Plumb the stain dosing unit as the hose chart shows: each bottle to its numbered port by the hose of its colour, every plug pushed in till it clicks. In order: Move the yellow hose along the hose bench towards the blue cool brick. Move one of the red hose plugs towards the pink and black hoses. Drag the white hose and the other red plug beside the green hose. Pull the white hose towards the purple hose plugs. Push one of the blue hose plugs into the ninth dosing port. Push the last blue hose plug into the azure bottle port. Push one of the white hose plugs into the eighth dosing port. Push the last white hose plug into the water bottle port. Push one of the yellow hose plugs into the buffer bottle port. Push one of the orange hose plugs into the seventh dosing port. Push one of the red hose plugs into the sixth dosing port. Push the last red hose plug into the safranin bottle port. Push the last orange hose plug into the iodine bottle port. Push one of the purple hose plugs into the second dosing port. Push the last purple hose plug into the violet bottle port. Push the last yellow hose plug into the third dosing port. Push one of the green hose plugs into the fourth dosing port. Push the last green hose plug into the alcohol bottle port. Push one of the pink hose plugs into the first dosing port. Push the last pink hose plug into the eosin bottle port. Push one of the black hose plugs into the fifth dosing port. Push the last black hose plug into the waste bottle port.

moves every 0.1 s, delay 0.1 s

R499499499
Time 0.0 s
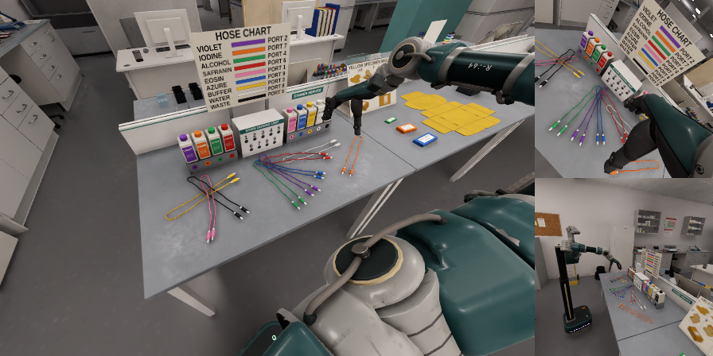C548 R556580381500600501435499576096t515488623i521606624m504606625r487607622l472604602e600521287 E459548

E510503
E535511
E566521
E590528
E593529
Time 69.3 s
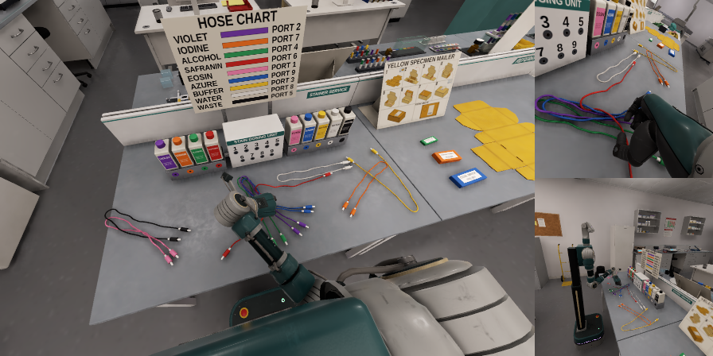C556 R494660326490598518591502542012t517528606i517566608m507544574r490540566l479539559e531635248 E485556

R552481530500475500500e562497514
R555487532500470500500e571491513
R556493532500468500500e577484510
R554495531501468500500e576477507
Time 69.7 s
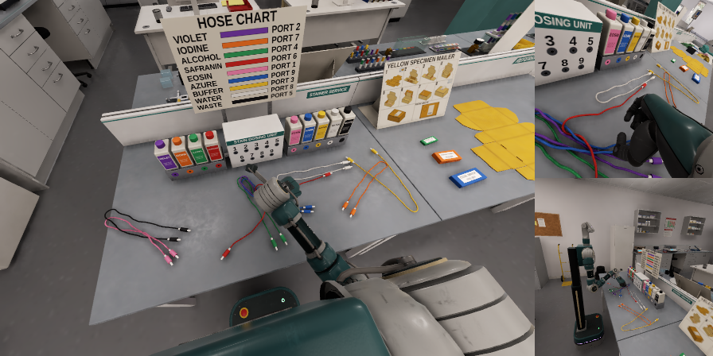C556 R514653338484598513570502571012t517528606i517566608m507544574r490540566l479539559e552634253 E485556

R553497530501468500500e574469507
R552499530501468500500
R553500531500468500500
R553501531500468500500
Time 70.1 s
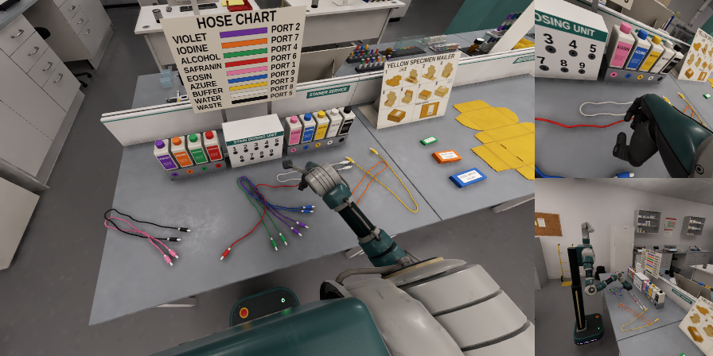C556 R535653350480598505532502595012t517528606i517566608m507544574r490540566l479539559e581623256 E485556

R554501532500468500500
R554502532500469501500
R553504532501471501500
R551507530501474501500
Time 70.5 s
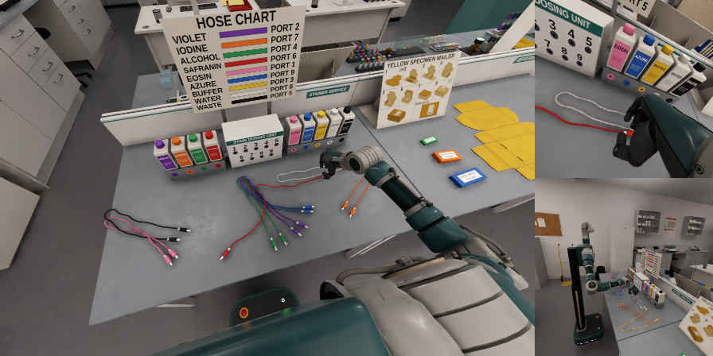C556 R557653363480598495487503599012t517528606i517566608m507544574r490540566l479539559e601603264 E485556

R543512525501479500500
R532517519501485500500
R517516509501491500500
R507508503
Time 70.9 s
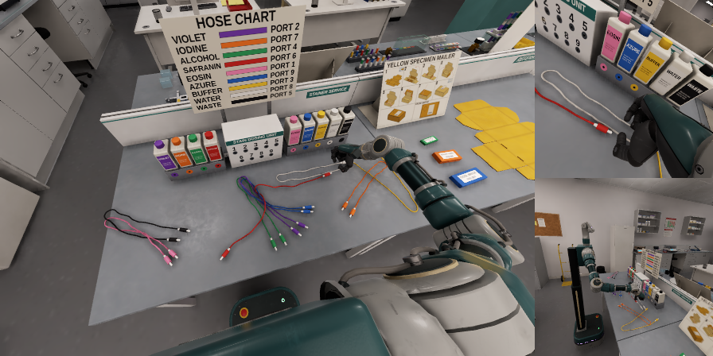C556 R573659372481598490461502592012t517528606i517566608m507544574r490540566l479539559e601597274 E485556

hold
R499499498500500499500
hold
hold
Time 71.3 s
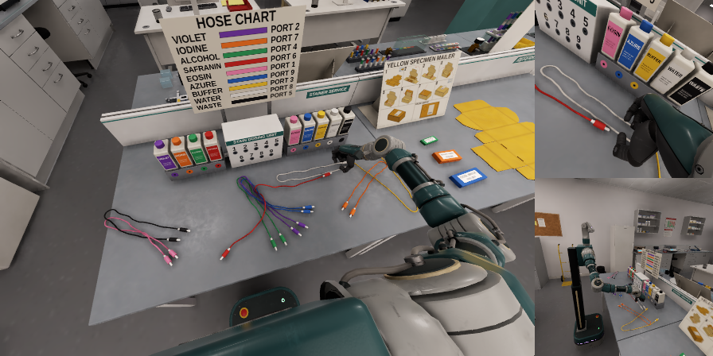C556 R574660373482598490459502591012t517528606i517566608m507544574r490540566l479539559e600598275 E485556

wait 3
R499498498
hold
R499499498
hold
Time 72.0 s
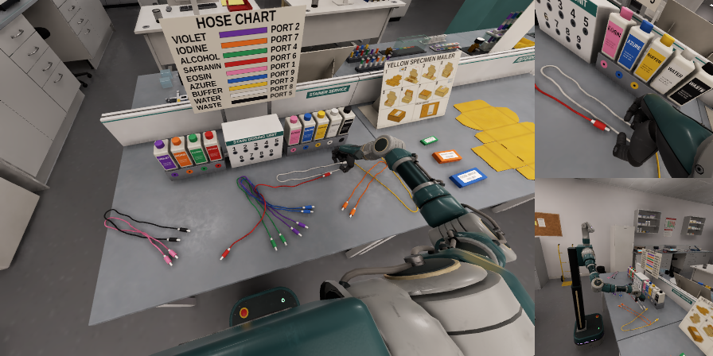C556 R574660372482598490460502591012t517528606i517566608m507544574r490540566l479539559e600598275 E485556

hold
R484503491500501500500
R470506483
R461509478500501500500
R462508479500502500500
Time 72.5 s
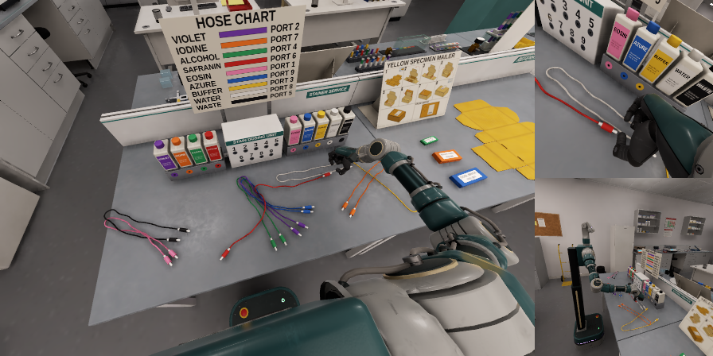C556 R568661369482598490460502592012t517528606i517566608m507544574r490540566l479539559e600599273 E485556

R462510479
R465511481500501501500
R473513485500501501500
R483515490
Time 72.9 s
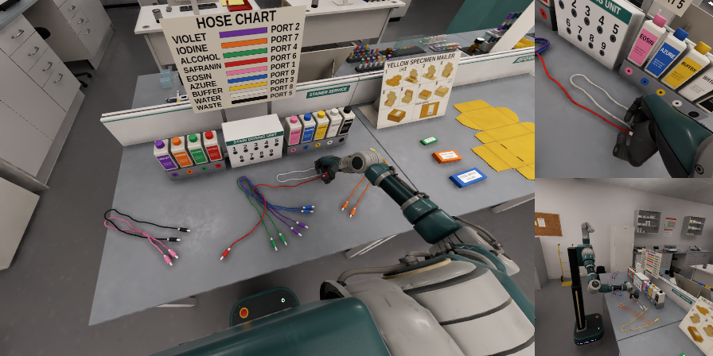C556 R553666362481598490462502593012t517528606i517566608m507544574r490540566l479539559e600602269 E485556

R492516495
R497515497
R499509499
hold
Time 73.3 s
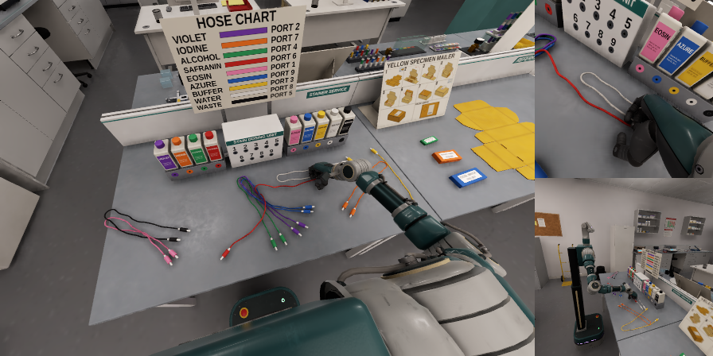C556 R549672359481598490463502593012t517528606i517566608m507544574r490540566l479539559e597606267 E485556

hold
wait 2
Rt500505500i500496500
hold
Ri500496500
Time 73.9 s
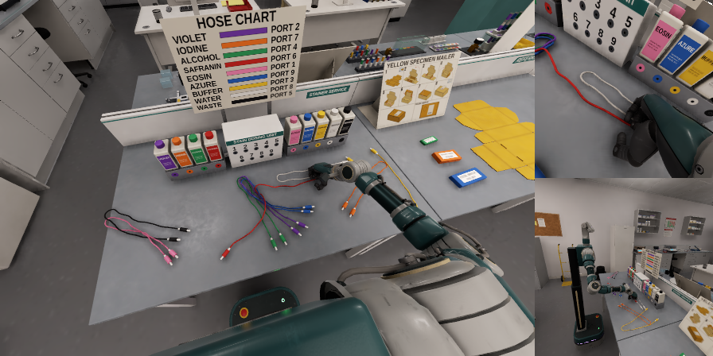C556 R549672360481598491463501593011t517529606i518565607m507544574r490540566l479539559e597606268 E485556

Rt500502500i501496500
Ri501496500
Rt500502500i501496500
Rt500502500i500496500
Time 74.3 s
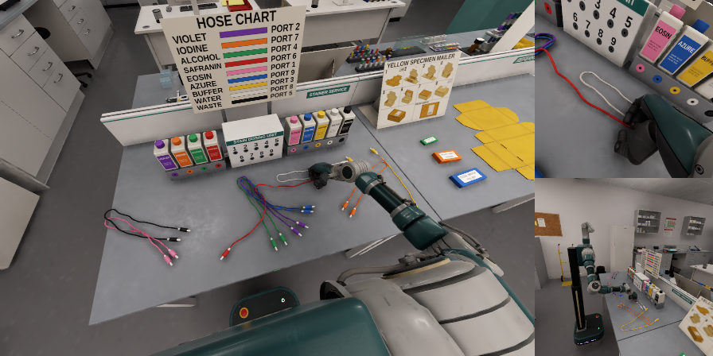C556 R549672360481598491463501593004t518533606i518561607m507544574r490540566l479539559e597606268 E485556

Rt500503500i500496500
Rt500503500i500496501
Ri500496501
Rt500502500i501496500
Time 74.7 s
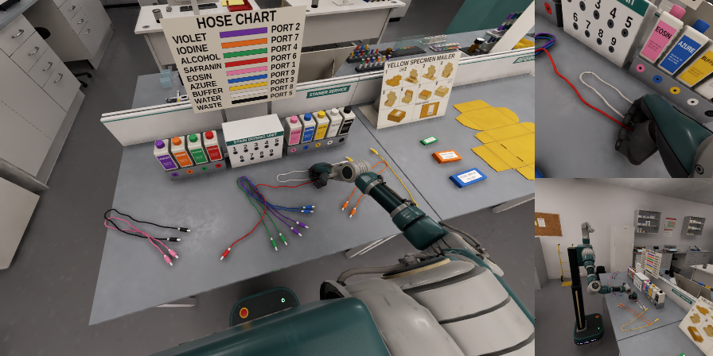C556 R549672360481598491463501593000t518536606i519557607m507544574r490540566l479539559e597606268 E485556

Rt500502500i501495500
Rt500503500i501495500
Rt500503500i500496500
R500498497t500504500i499500500
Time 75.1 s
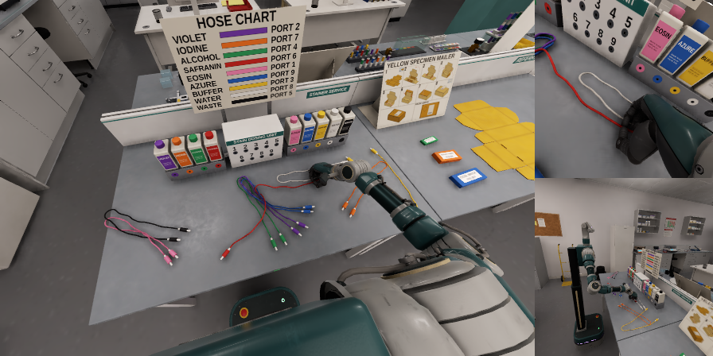C556 R549672360481598491463501593000t518538606i519553608m507544574r490540566l479539559e597606268 E485556

R500493497t500505500
R500485497500501499500
R498478495500502500500t500505499
R492473487500507500500t500501499
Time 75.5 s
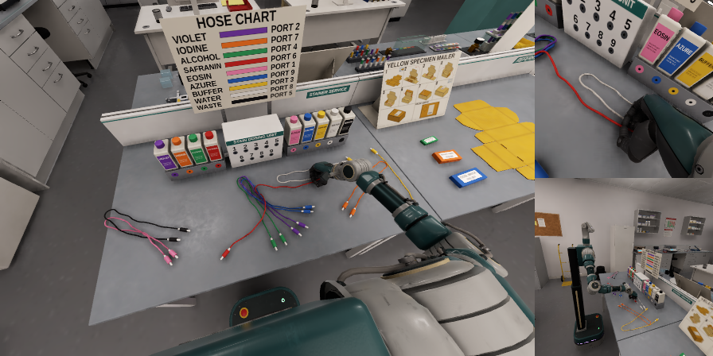C556 R549670359481598491463502593000t517541608i519555609m507544574r490540566l479539559e598605267 E485556

R485469476500513500500t502507495i502492495m500500499r500500499l500500499
R479467466500519500500t502514490i503486491m500500497r500500497l500500497
R475468461499522500500t503518487i504483488l501500497
R471472460499524500500m500500497r500500497
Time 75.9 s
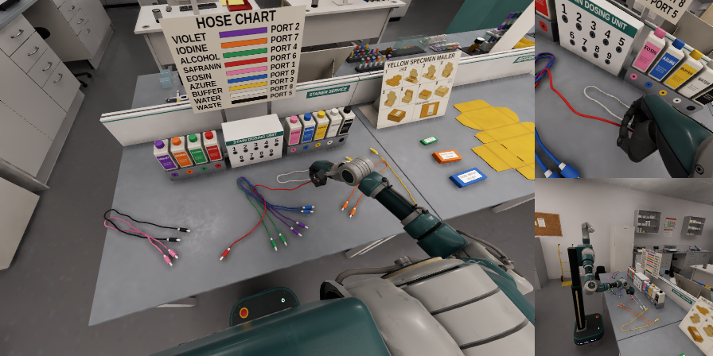C556 R544658351480598494479502598000t518541607i519554609m507544573r490540565l479539558e602603260 E485556

R468478460500525500500m500500497r500500497l501501498
R465485459500526500500m500500497l500500498
R463491459499526500500m500500497r500500497l500500498
R461496460499526500500m500500497r500500497l500500498
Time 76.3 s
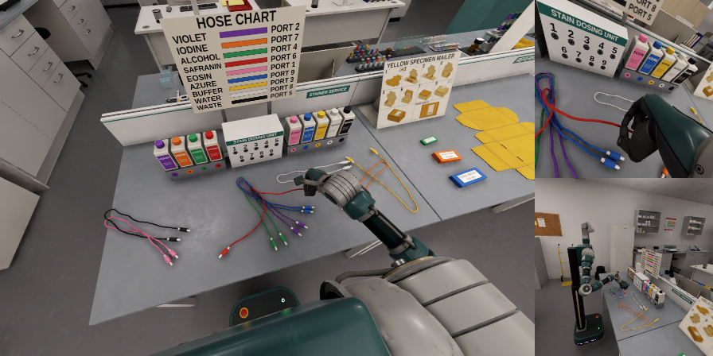C556 R532649336479598502514501599000t517541607i519554608m507544569r490540561l479540555e593615248 E485556

R459500461499526500500m500500497l500501498
R458504463499526500500m500500497r500501498l500501498e440529482
R457508466499525499500m500500497e440523483
R457513469499523499500m500501498r499501498l500501499e441518482
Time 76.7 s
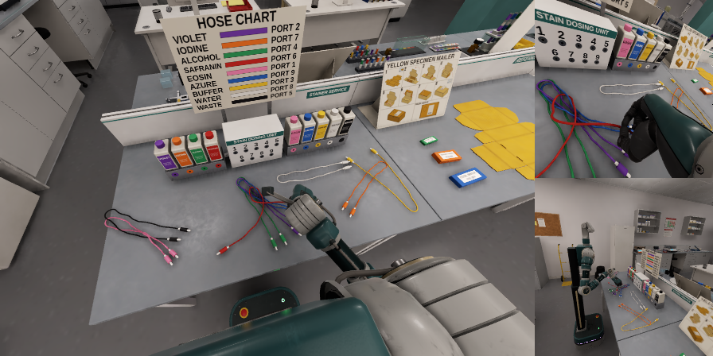C556 R517648321480598509549502587000t517541607i519554608m507544565r490540558l479540553e570629239 E485556

R457517471499522500500m500501498r499501499l500501499e442513481
R459519473499522500500e446508482
R460520475500521500500r500502499l500501499e449503484
R463522479500519500500e460501492
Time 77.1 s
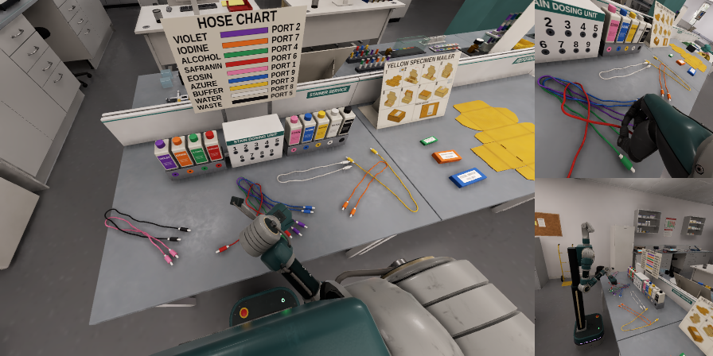C556 R501654309484598514574502567000t517541607i519554608m507545563r490541557l478541551e548634232 E485556

R469524485499515500500e475501506
R478524493499511500500e487502513
R486522500499506500500e494502514
R492520503500503500500e498502511
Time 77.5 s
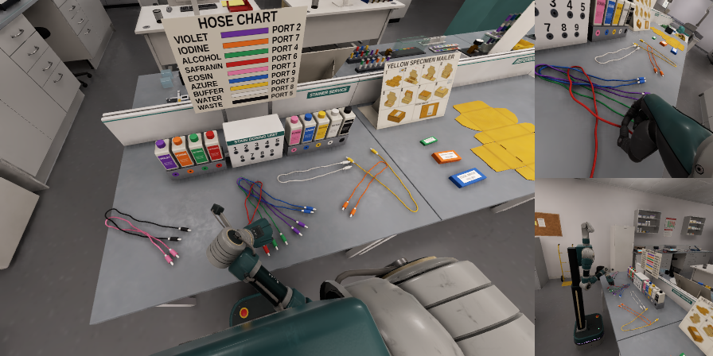C556 R489664303488598517587502549000t517541607i519554608m507545562r490543556l478542551e536635233 E485556

R494519504500502500500e498501508
R495515503
hold
hold
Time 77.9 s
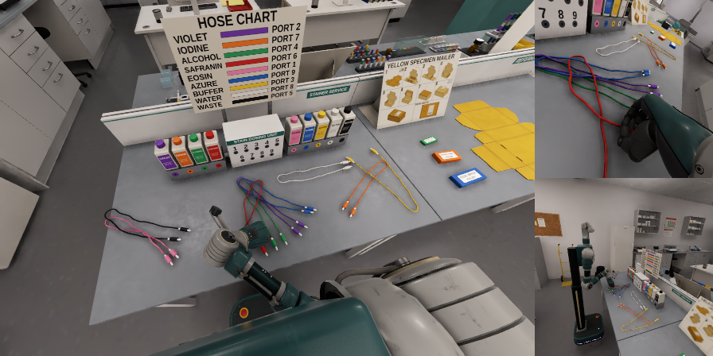C556 R486671305489598518589502545000t517541607i519554608m507545562r490543556l478542551e535635236 E485556

hold
R500500499
hold
hold
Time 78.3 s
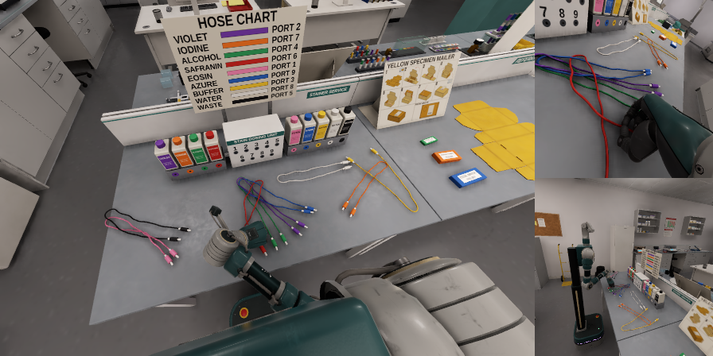C556 R486672305489598518589502545000t517541607i519554608m507545562r490543556l478542551e535635236 E485556

hold
hold
hold
R500500500
hold
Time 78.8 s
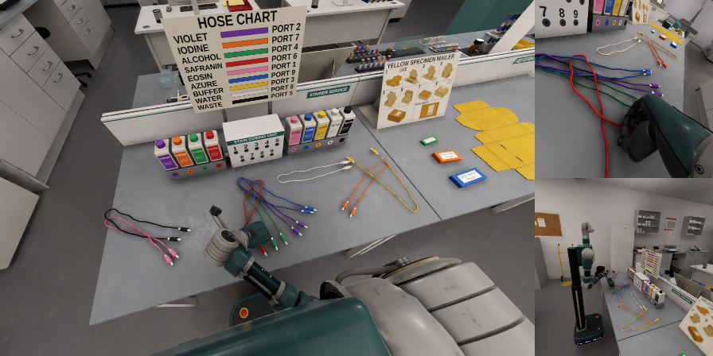C556 R486672305489598518589502545000t517541607i519554608m507545562r490543556l478542551e535635236 E485556

hold
hold
hold
Rt503514492i503486492m500500501l500500501
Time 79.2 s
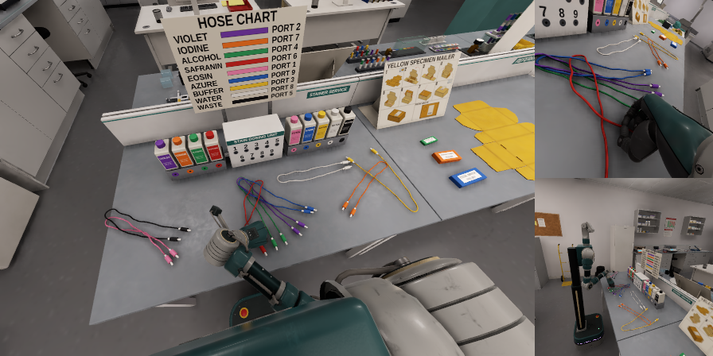C556 R486672305489598517589502545000t517541607i519554608m507545562r490543556l478542551e535635236 E485556

R499499500t500498504i499502503m500499505r500498503l501498504
R499498499t498477511i497523510m500499506r500499505l501498506
R499497499t497470511i496531510m499499509r500498506l501498507
R499496499t497471507i498528507
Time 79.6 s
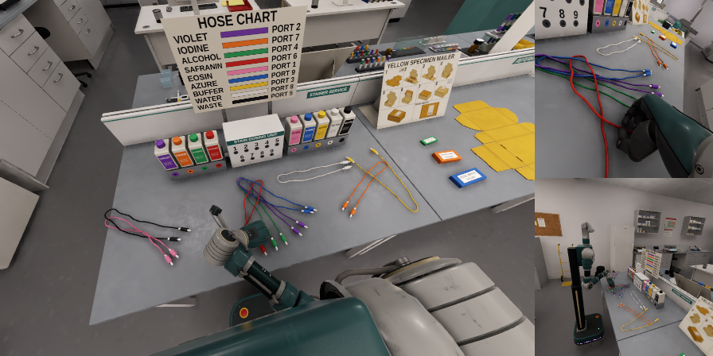C556 R486671305489598518589502545007t516532614i517564615m507544568r490541560l479540555e535635236 E485556

R500499499t497474503i499522503m500500505r500500502l500499503
R500499499t497481500i500516501r500500502
R500497499t497487499i499512500r500500502
R500494499t499500500r500500502
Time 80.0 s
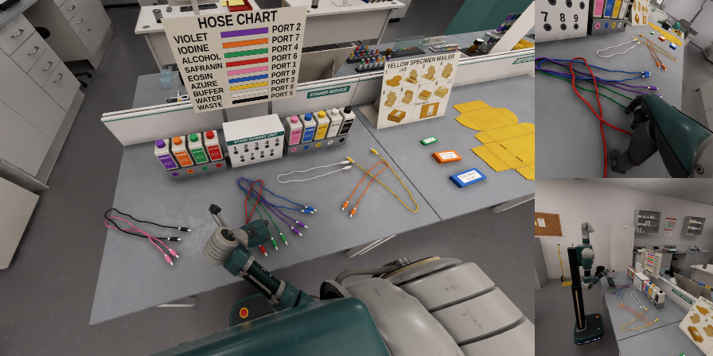C556 R486669305489598518589502545052t512501619i515591620m506544574r490541564l478539559e534635236 E485556

R499491499t501507501i500497500r500500502
R499489499t503508500i500493500
R499488499i500493500
R500483499t501502500i500496500e501501510
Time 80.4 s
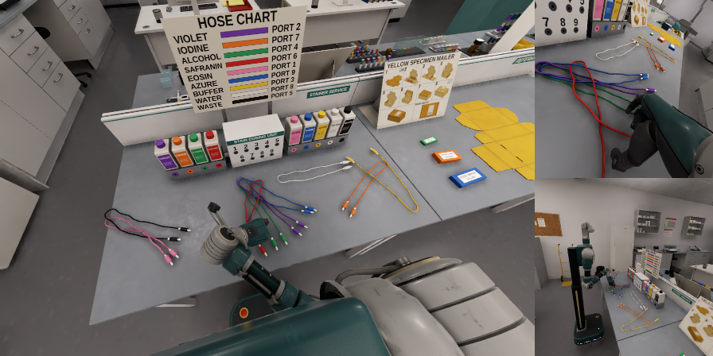C556 R486665305489598517589502545045t514506619i515589620m507544574r490540566l478539559e534635236 E485556

R500478500e500501511
R500473500e491499502
R499472499e481497490
R499475498t501500499e479497486
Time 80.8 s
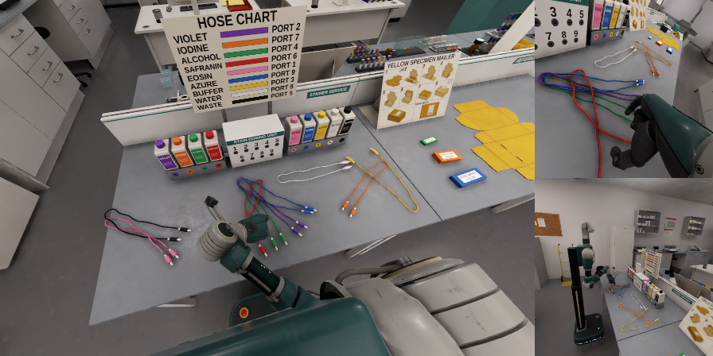C556 R486656305489598517589502545043t514507619i515587620m507544574r490540566l478539559e532636238 E485556

R500480499e482497489
R500488500e490498494
hold
hold
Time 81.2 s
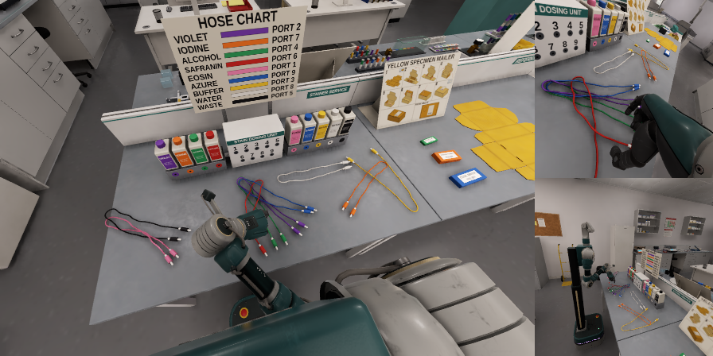C556 R486649305489598517589502545043t515508618i515587620m507544574r490540566l478539559e526634234 E485556

hold
hold
R511502518500501500500t500504494i500494492e508503516
R522505538500502500500t501511488i501489488e516504534
R531505552500503500500t501511489i501489489e521504545
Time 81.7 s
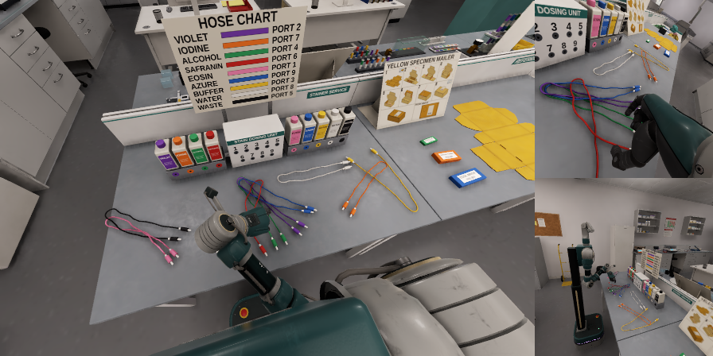C556 R489650310489598518589502545037t515510615i515582615m507544574r490540566l478539559e527635237 E485556

R532504555500503500500t502510493i502490495e517501541
R532503556501503500500t501508498i501494499e512499537
R532504555501503499500t501508500i501495500e509497534
R532505553501503499500t500501500i500495500e509495533
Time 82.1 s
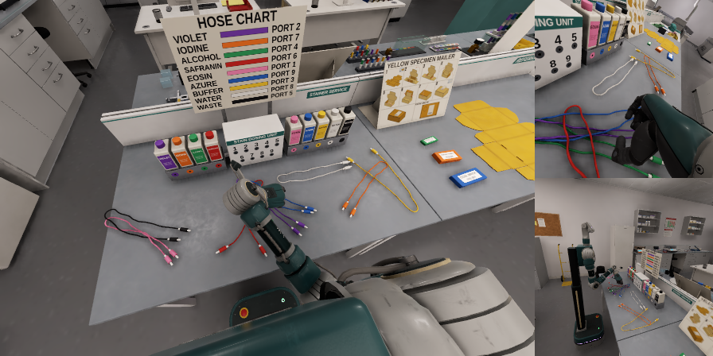C556 R502652332490598518591502541019t517523606i517571608m507544574r490540566l478539559e533635252 E485556

R530508551501503500500i500496500e509494531
R523514540501502500500t500501500
R516519526
R507514511t500499500
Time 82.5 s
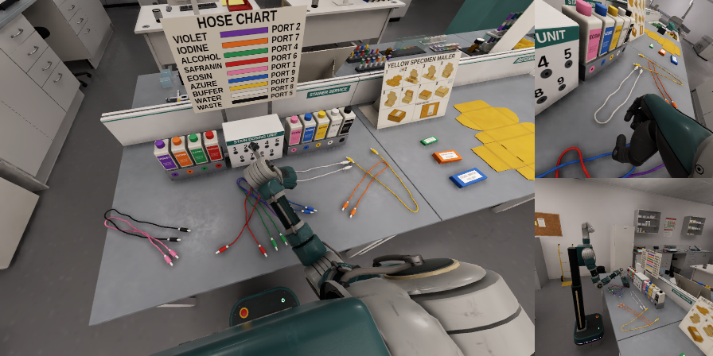C556 R513656351491598518593502537015t517525606i517566608m507544574r490540566l478539559e537633264 E485556

R502506502500501500500t500503499i501495499m500500499r500500499l500500499
R499500499t500502500i500499500m499500500r500499500l501500500
Rt500504499i500497499r500500499
Rt500501500i499503500m500500501r500500501l500500501
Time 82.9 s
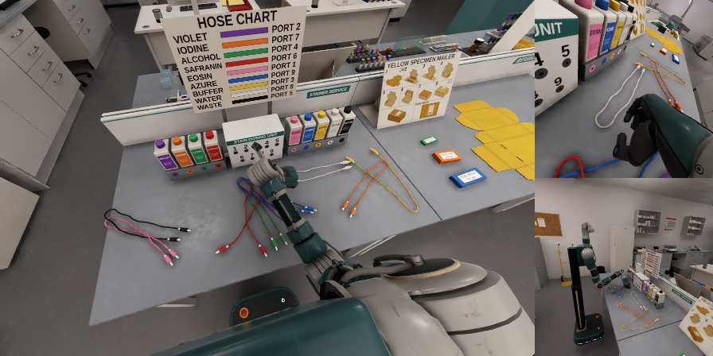C556 R515659353491598519593502537011t517528606i518564607m506544574r490540566l479539559e537633265 E485556

hold
Ri500502501
hold
R499501500
R495508509
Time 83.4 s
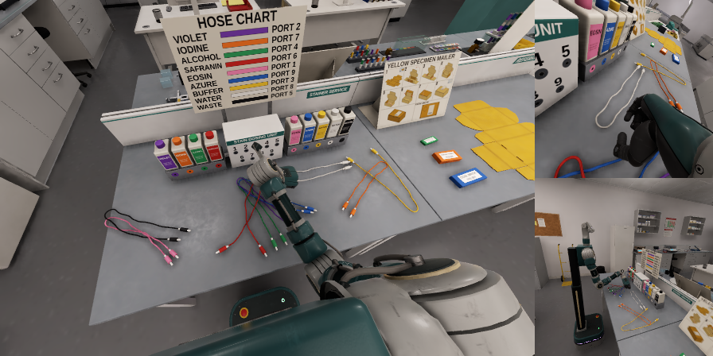C556 R515659353491598519593502537011t517528606i518566608m506544574r490540566l478539560e537633265 E485556

R491515518501499499500
R489519521
R491519517
R494516510
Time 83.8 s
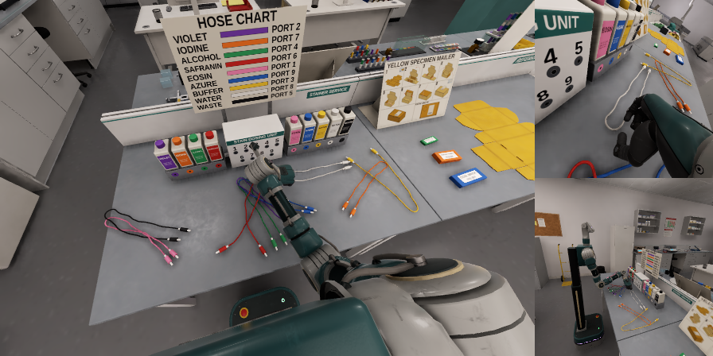C556 R512664359491598519593501537011t517528606i518566608m506544574r490540566l478539560e534632269 E485556

R497515504e505497507
R499513501e510498507
R501511500e510498506
R499507499
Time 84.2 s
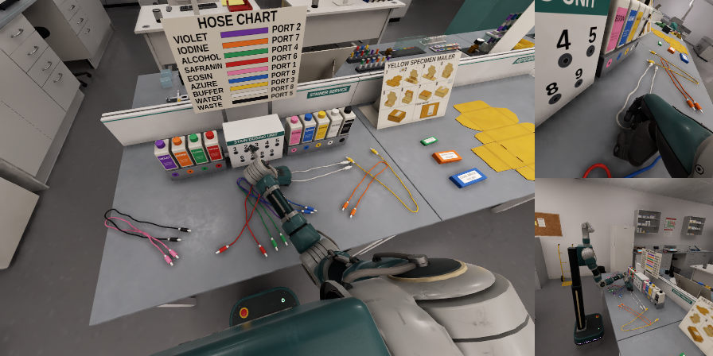C556 R511671362492598519593501537011t517528606i518566608m506544574r490540566l478539560e535631272 E485556

hold
hold
hold
Rt501502500i500497500
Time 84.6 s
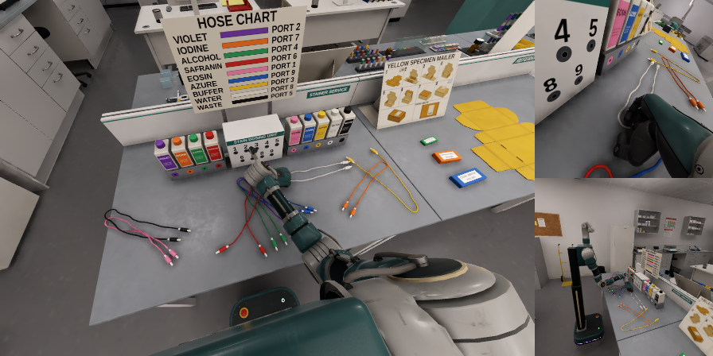C556 R511673362491598519593501537011t517528606i518566608m506544574r490540566l478539560e536631273 E485556

Rt501504500i500495500
hold
R500500499t500503500i500495500
Ri501495500
Rt500502500
